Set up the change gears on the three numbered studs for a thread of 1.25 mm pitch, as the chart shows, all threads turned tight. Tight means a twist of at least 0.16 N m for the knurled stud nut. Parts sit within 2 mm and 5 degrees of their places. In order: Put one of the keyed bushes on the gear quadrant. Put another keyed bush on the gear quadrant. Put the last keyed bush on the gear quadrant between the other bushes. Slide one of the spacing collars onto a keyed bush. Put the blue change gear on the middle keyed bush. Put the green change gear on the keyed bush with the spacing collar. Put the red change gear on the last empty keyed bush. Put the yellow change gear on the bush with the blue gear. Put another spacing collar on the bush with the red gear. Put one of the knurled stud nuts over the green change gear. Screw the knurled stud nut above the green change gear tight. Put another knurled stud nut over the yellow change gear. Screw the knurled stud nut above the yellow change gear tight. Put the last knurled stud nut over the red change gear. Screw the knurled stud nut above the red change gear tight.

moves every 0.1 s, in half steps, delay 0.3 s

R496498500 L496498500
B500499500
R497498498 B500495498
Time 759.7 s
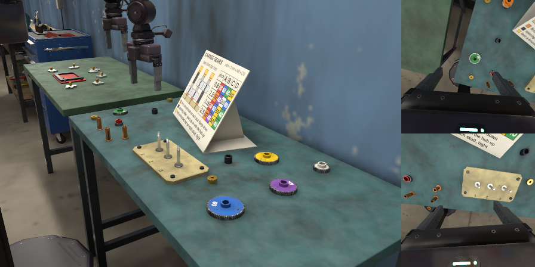C522 R456575522500600500571500430110e423474463 L410565630500600500571500430110e340480647

B501491496
B502486495
B502481494
B502476492
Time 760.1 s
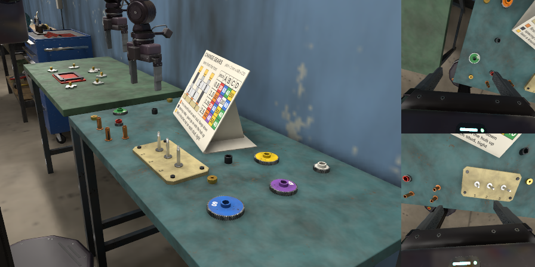C522 R456575521500600500571500429110e423474462 L411565629500600500571500430110e340480646

B502473490
B503469489
B503465488
B503462486
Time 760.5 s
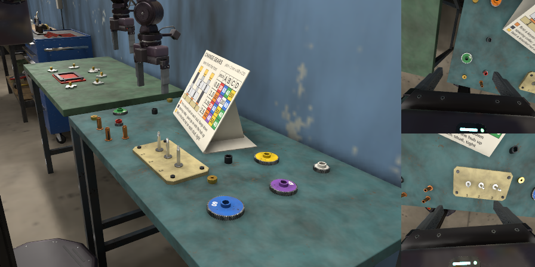C522 R464575512500600500569500428110e428474455 L421565621500600500569500428110e349480640

B503459485
B504455484
B504452483
B504450482
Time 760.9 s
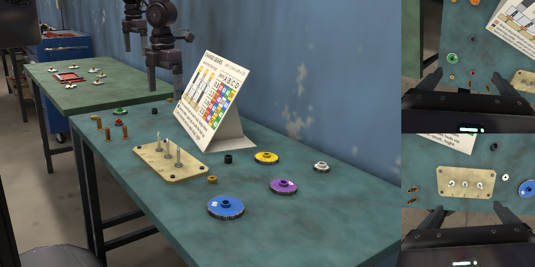C522 R474575495500600500566500425110e436473441 L436565607500600500566500425110e365480629

B504448481
B504446481
B505445481
B505444480
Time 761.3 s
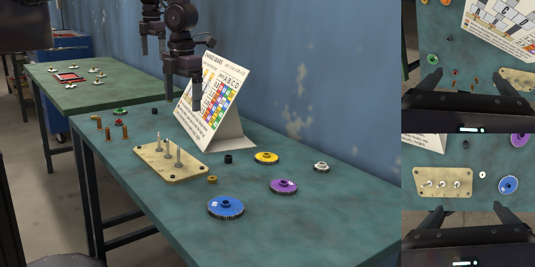C522 R489575473499600500562500422110e447473422 L456565586500600500562500422110e385480613

B505444480
B504443480
B504443480
B505444480
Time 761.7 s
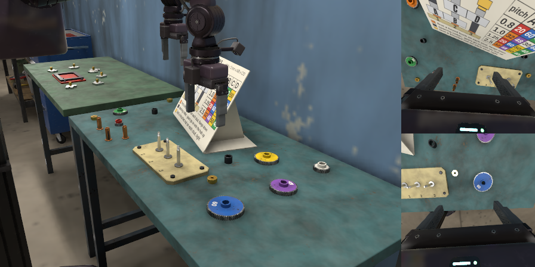C522 R503575446500600500557500418110e458473398 L478565561500600500557500418110e408480593

B505445480
B504446480
B504448481
B504450482
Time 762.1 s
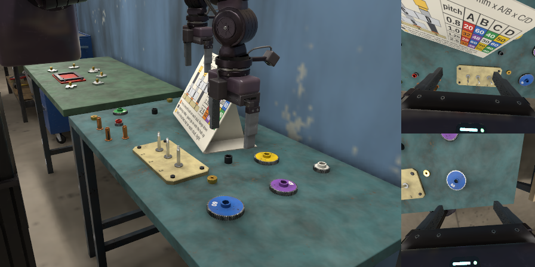C522 R516575418500600500552500415110e468473373 L498565535500600500552500415110e431480571

B504452483
B504455484
B503458485
B503461486
